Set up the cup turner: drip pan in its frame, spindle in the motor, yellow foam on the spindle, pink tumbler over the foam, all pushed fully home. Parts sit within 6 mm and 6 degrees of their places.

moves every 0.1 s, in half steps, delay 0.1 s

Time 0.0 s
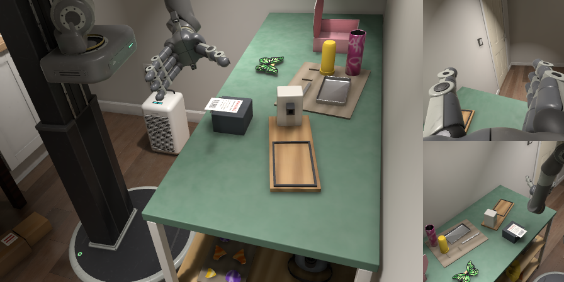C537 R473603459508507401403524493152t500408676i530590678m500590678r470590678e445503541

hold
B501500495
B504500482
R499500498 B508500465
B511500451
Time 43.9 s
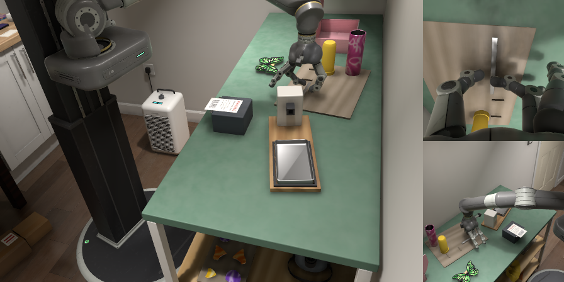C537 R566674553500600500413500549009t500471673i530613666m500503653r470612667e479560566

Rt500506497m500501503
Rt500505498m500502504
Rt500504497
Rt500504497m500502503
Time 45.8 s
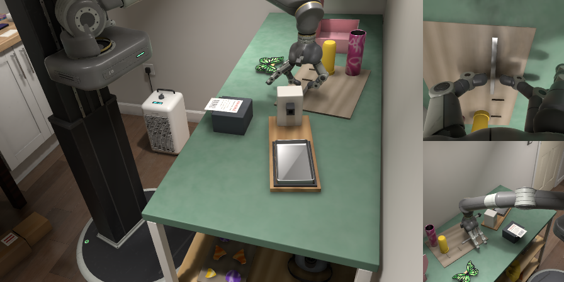C537 R566674553500600500413500549023t500476658i530624657m500522660r470624657e479560566

R501540499
R500532500
R499516501
hold
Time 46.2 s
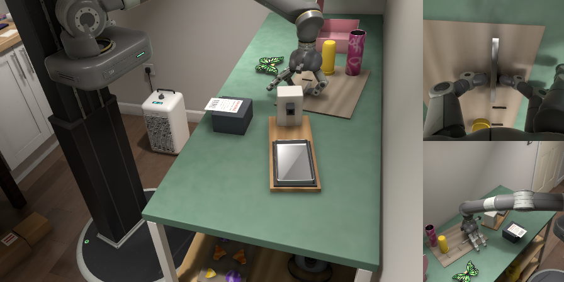C537 R566682553500600500413500550023t500476658i530624657m500522660r470624657e480565565

hold
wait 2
Rt500505500m500496500
Rm500495500
Rt500505500m500495500
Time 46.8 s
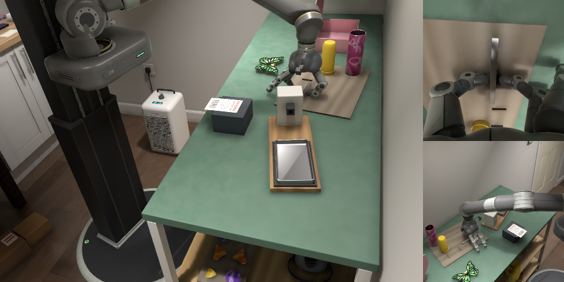C537 R566682553500600500413500550019t500478658i530624657m500520660r470624657e480565565

Rt500504500m500495500
Rm500495500
Rt500503500m500495500
Rt500501500m500499500
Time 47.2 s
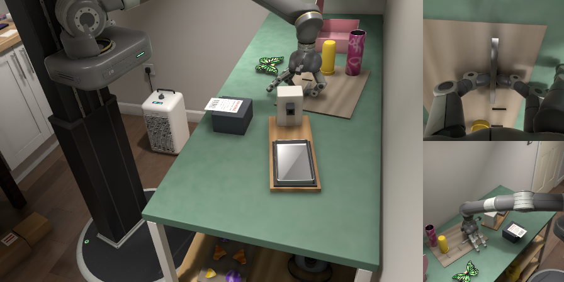C537 R566682553500600500413500550010t500482658i530624657m500515660r470624657e480565565

Rt500500499i500499501m500498498r500499501
R500502500t500501498i500494505m500496497r500495504
Ri500493506r500492507
Rt500503499i500492506m500495499r500493506
Ri500492506m500496499r500492506
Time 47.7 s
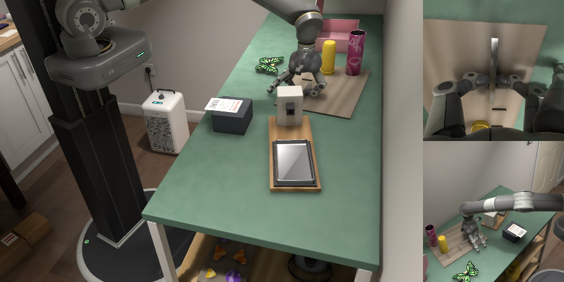C537 R566683554500600500413500550008t500482657i530620661m500514659r470620661e480566565

R499502499i500492506
Ri500492505r500495503
Ri500492505r500494504
Ri500492505m500496498r500493504
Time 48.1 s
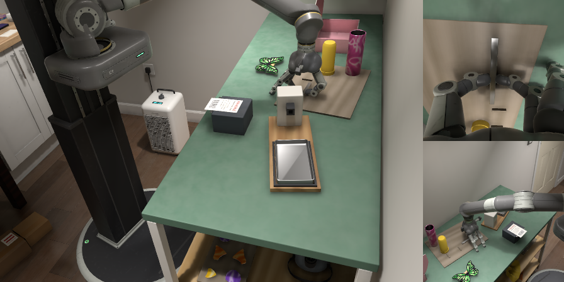C537 R566683553500600500413500550008t500483657i530611668m500514660r470612667e480566565

Ri500493504r500493504
Ri500493504
Rr500494503
R501504499
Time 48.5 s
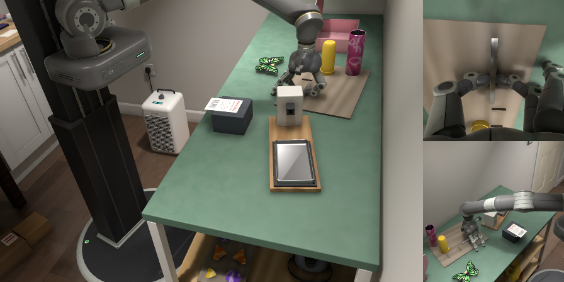C537 R566683554499600500413499549008t500483658i530605671m500513660r470606670e480566565

Rr500494503
hold
hold
R501494499t500504498i500498501m500492496r500498501
